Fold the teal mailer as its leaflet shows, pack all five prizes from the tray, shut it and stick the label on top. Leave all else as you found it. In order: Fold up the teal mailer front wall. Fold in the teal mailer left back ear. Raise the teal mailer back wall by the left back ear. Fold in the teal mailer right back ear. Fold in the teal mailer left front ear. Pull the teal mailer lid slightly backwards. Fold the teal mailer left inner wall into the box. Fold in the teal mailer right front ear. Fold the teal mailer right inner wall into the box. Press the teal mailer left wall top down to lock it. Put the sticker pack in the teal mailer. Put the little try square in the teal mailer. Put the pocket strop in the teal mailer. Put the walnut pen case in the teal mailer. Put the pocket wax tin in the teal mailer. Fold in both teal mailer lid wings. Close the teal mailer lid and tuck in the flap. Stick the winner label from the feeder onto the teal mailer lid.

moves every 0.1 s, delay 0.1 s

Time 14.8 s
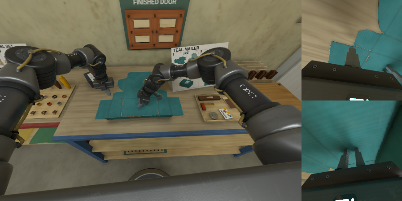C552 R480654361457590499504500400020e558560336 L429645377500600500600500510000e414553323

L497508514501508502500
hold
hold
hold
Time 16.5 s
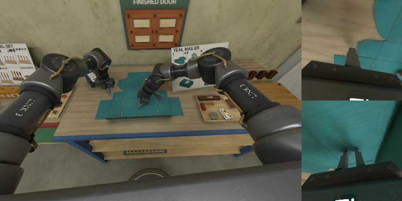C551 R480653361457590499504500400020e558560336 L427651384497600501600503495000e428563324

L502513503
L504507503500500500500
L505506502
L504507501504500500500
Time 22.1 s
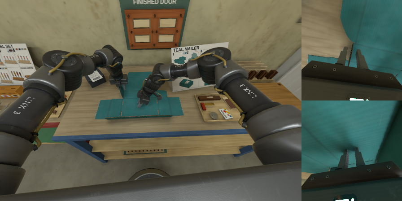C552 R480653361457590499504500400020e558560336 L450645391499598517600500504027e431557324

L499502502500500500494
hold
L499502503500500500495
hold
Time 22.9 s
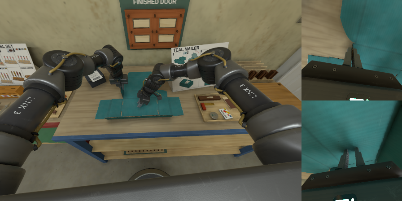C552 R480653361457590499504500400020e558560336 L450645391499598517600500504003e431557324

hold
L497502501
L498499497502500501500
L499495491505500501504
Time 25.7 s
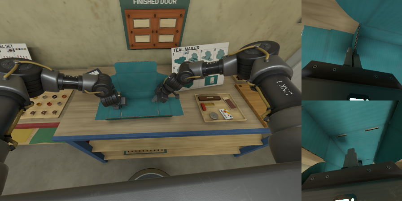C552 R507645363448584511498512401000e592554332 L452650361498587549600500504002e400558317

R548499515508506509500
R545504521509508511500e548516473
R540506526509509512500e538519475
R531506533508508510500e522520483
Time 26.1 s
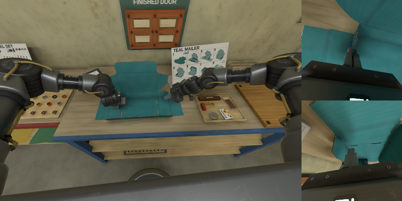C552 R527643368439575526487523403000e614558322 L452650361498587549600500504002e400558318

R519504539507506508500e505517494
R499503537
R482502529502501502500
R475501509
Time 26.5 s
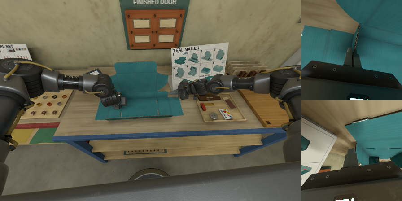C552 R535646382433565537476529407000e617565318 L452650361498587549600500504002e400558318

R477502488
R484501472
R489501465e509498495
R483501465500500498500e503497499
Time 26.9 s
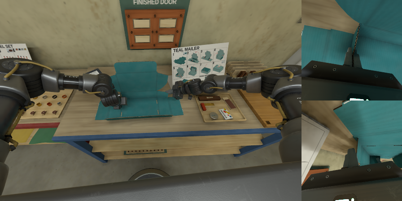C552 R527645379433564538476530408000e615567320 L452650361497587549600500505003e400558318

R477501470500500495500
R470501477501501492500
R466501486502501491500
R464501496503502490500
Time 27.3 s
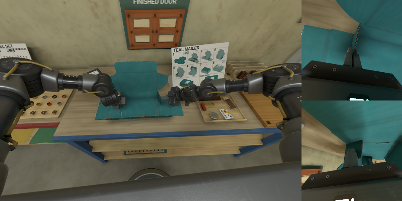C552 R518645367438568540477533408000e612565322 L452650361498587549600500504002e400558317

R462501506504503489500e451493523
R466501516506504490500e449490521
R471501521507504491500e453494516
R481501521506504493500e465497510
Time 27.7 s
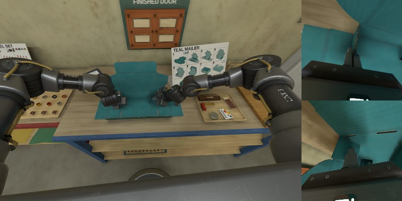C552 R504645368450573546479541412000e594562330 L452650361498587549600500505003e401558317

R490500515504502494500 L500506500
R500498495497498494500
R507496475489495492540
R511493465485494491540
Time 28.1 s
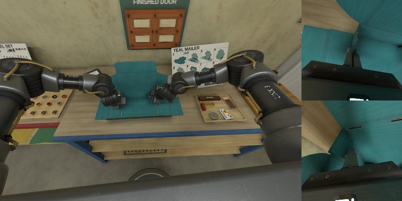C552 R499645372458576550481547414000e584560333 L452650361497587549600500505003e401558317

R512488465485494490540e494469503
R512476470486497487540e486459502
R513465475487500485540e478451501
R513471474489502484540e474458500
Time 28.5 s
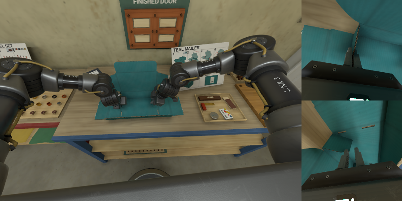C552 R504638358467589531493531405026e581547334 L452650361497587549600500505002e400558317

R516485470490504483540e472469499
R518498468491505483540e470481499
R518504469492505485540
R512505479494504490527
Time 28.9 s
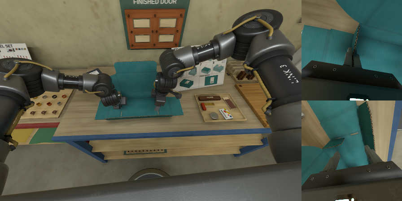C552 R510631346489597519494519402083e571534334 L452650361497587549600500505002e400558317

R506504490496502494500
R503502497
R500501499
R500501500
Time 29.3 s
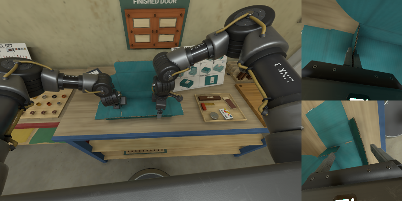C552 R513632340499599514492514401110e566533334 L452650361497587549600500505002e400558317

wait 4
R499501500
hold
hold
R500500500
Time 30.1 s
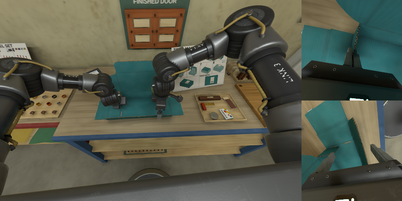C552 R513632339499599514492514401110e566533334 L452650361498587549600500505002e400558317

hold
hold
R498510504500498500500
R495518508500495499500
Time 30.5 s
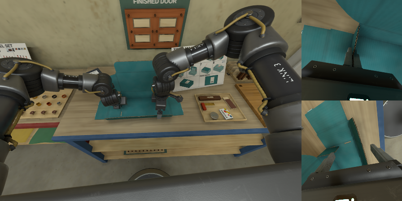C552 R513633340499599514493514401110e566534334 L452650361497587549600500505002e400558317

R495517514
R497510521
R499506525
R499504524
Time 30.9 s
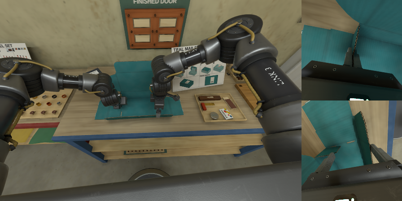C552 R512638345500599513497513401110e564538335 L452650361498587549600500505002e401558317

R499506516
R499510507
R500513501
R500514498
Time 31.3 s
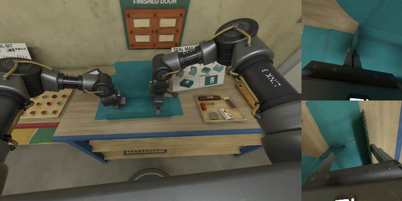C552 R511640351500599514497514401110e563540335 L452650361497587549600500505002e400558318

R500514498
hold
hold
R501512498
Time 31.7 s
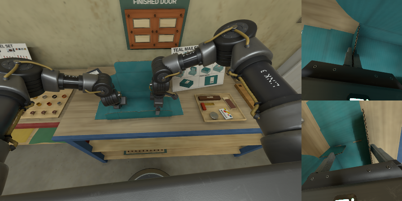C552 R511640351499598519496519402110e563541336 L452650361497587549600500505002e400558318

hold
L500502502500500500500
hold
R501512498494499500500
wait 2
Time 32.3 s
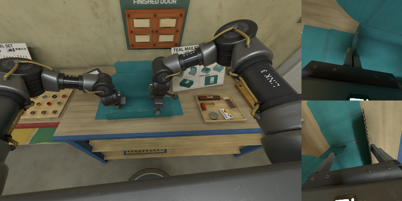C552 R511640351499598519497519402110e564541336 L452650361497587549600500505002e401558318

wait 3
L500502502500500500523
hold
R500511498
L500501502
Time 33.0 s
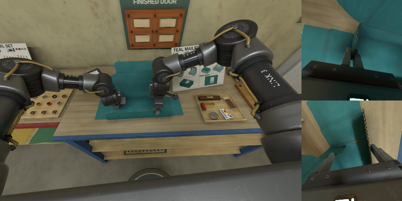C552 R511640351499598519497519402110e564541336 L452650361497587549600500505016e401558318

hold
hold
L500497500498500500500
L500483494495500500500
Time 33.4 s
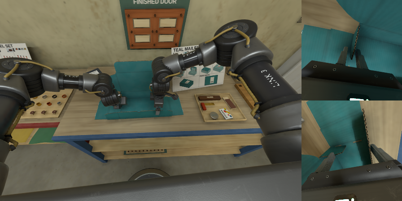C552 R511640351499598519497519402110e563541336 L452649361497587549600500505025e401558318

L500467488492500499475
L500458483491500499500
L497460479491499500500
L490474469490499500500
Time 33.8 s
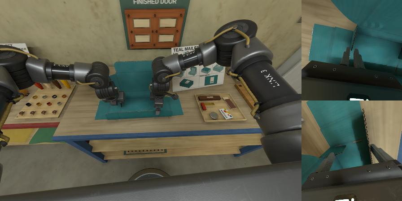C552 R511640351499598519497519402110e563541336 L451633354498592539600500505000e398545317

L484489459490500500500e486476491
L480498453490500499500e485477489
L480502453490500499500e482484488
L482508457491500500500e481498490
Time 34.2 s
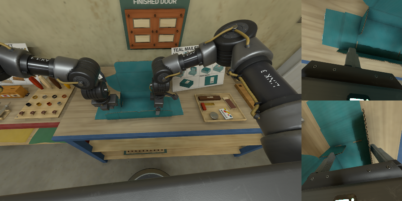C552 R511640351499598519497519402110e563541336 L445630337499596529600500506000e394538314

L485516466493500500500
L491527480
L496534496
L497529514
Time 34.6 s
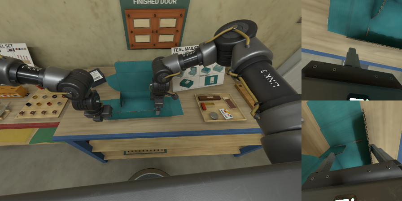C552 R511640351499598519497519402110e564541336 L440638325499598522600500505000e387541311

L497518527499500500500
L499508535
L503503539
L512501538e518499510
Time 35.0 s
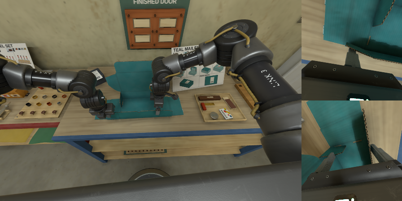C552 R511640351499598519497519402110e564541336 L440644336499598521600500505000e388548312

L521500534e527497514
L529500526498500500500
L535501517496500499500
L538502505492500499500
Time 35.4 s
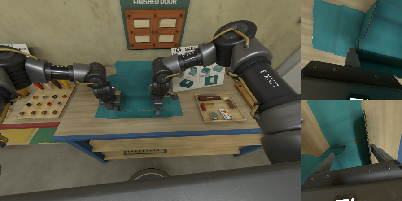C552 R511641351499598519497519402110e563541336 L449645347499598518600500505000e398548317

L538501496488500499500
L533501486487500500500
L528501480490500499500
L518501481494500499500
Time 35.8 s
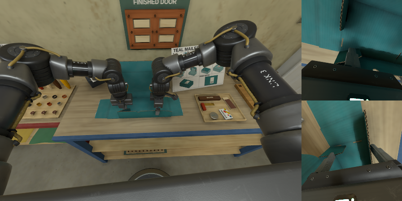C552 R511641351499598519497519402110e563541336 L463645344500600503600500505000e412549322

L505499490499500500500
L490493509504500500500
L475485526509500501500
L467473529511499501500
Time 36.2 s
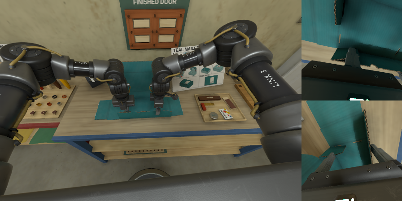C552 R511641351499598519498519402110e563541336 L463642343500600505600500506000e413549322

L470469521510500500500e473474489
L482478512
hold
hold
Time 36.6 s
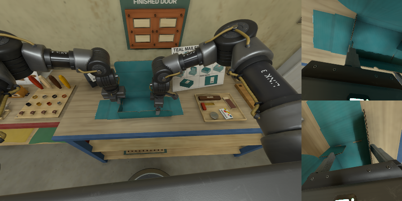C552 R511640351499598519498519402110e564541336 L454631350500599517600499505000e403540319

hold
hold
hold
hold
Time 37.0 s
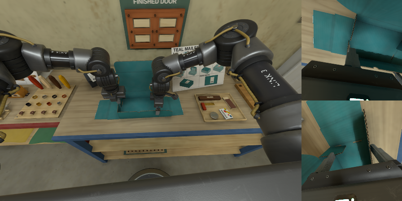C552 R511640351499598519497519402110e564541336 L454632350499599516600500505000e403540318

L501501502
hold
hold
L500499504501499500500
L503489512507499498500
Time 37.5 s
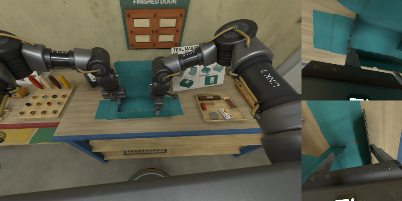C552 R511640351499598519497519402110e563541336 L454632350499599516600500505000e403540318

L506478522514499495500
L511474527517498493500
L514475528518498493500
L517477528518498493500
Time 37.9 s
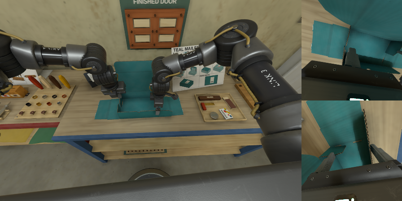C552 R511640351499598519497519402110e564541336 L457624357505594532599493507000e400536317

L517477529518498493500
L517477530518497493500
L515479532517498493500
L511489534512499496500e504502502
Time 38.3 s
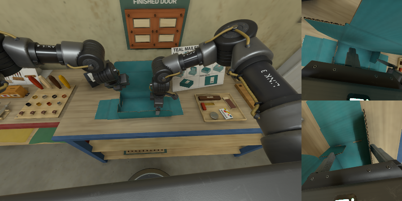C552 R511640351499598519497519402110e564541336 L464613368512582556598481507000e399535316

L505498537506499498500
L502504538
L499507533
L488508507496501501500
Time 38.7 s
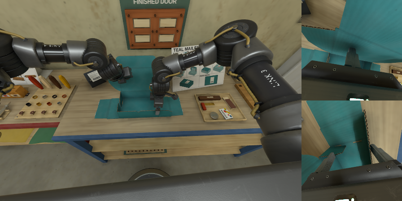C552 R511640351499598519497519402110e564541336 L467611382514575565597476506000e402538318

L475508480491502503500
L468508464488502505500
L466510462486502505500
L466513466486502505500
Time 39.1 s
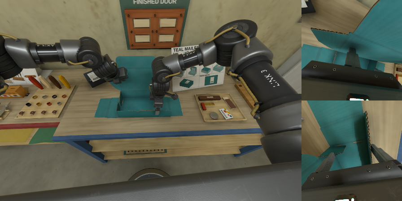C552 R511640351499598519497519402110e564541336 L457613375512583555598481506000e394536314

L463517470485502505500
L460521476485502505500e481499489
L459525482485501505500
L459527486486501505500
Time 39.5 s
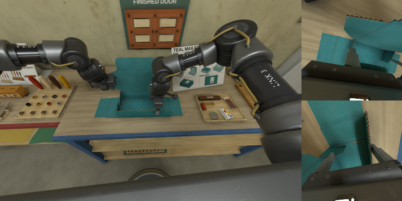C552 R511640351499598519497519402110e564541336 L444619364509592539599488506000e387536310

L460528488486501505500
L460527489486500505500
L460527489487500505500
L461528490487501505500
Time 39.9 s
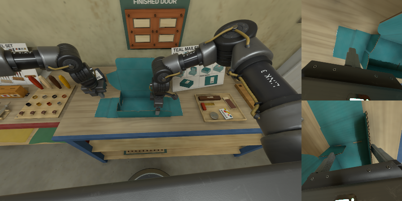C552 R511640351499598519497519402110e564541336 L427630358502598521600496506000e383540308

L463531491488503504500
L470533495490505503500
L477534498492507502500e505514505
L487525500495506501500
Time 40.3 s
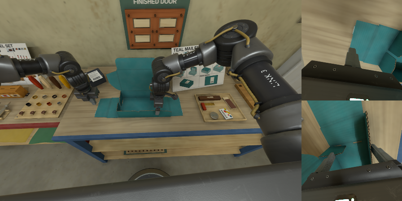C552 R511640351499598519497519402110e564541336 L412642354497600504600503502000e382546308

L494513501
hold
hold
hold
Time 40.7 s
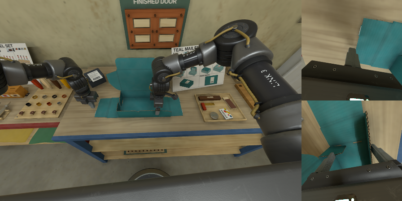C552 R511640351499598519497519402110e564541336 L408649354496600500600504497000e383549309

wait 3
L501501502
hold
hold
L500501502
hold
L500503503
L500511511500502500500
R502512498 L499519517499505500500
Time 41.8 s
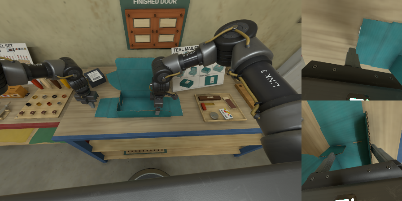C552 R511640351499598519497519402110e564541336 L408649354496600500600504497000e383549309

L500518514
L502511507
L505506502
L506503502502500500500
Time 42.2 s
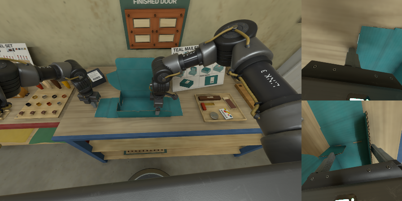C552 R511640351499598519497519402110e564541335 L408655358496600500600503493000e388553312

L505501502508501500500
L504500502514501499500
R502512498 L503499503518501498500
L503499503519501497500
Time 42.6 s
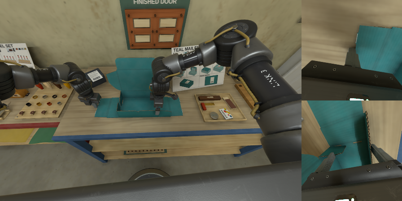C552 R511640351499598519497519402110e564541336 L409655358496599511600505492000e383553309

L503497503519500496500
L504496502518498496500
L504496502515493494500
L503497502510489490500
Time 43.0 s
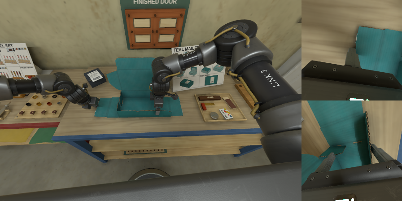C552 R511640351499598519497519402110e564541336 L410653359500592540600502496000e369556298

L503496502505491485500
L503496502502495482500
L504495502501498481500
R502511498 L504493502501500481500
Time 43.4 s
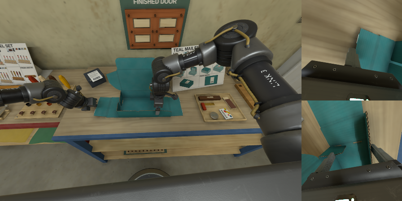C552 R511640351499598519497519402110e564541336 L410651359514587546598481506000e361559288

R502508498 L506486502501501482500e486499481
R502505498 L508478502501502484500
R502504498 L513471502501503487500
L517468502500504490500
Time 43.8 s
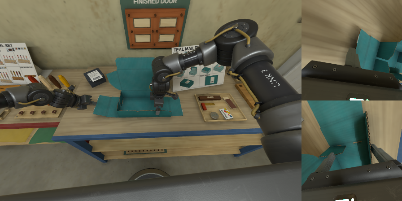C552 R511640351499598518497518402110e564540335 L412645358533582547592460505000e357558282

L521469503500503493500
L524471504
L529477504500500501500
L532483503500500506515
